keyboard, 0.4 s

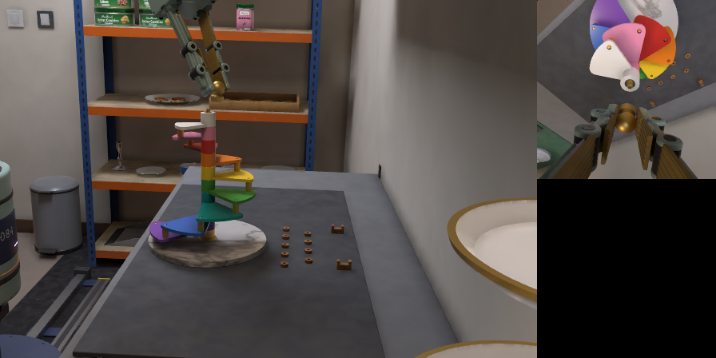R -108 150 1208, 37 86 -36, 70 0 71, 27. Base. Camera 1293, 1 28 96, 100 -3 0

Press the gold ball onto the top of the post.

> a18 f6 w17 k3 q5 l3 x27
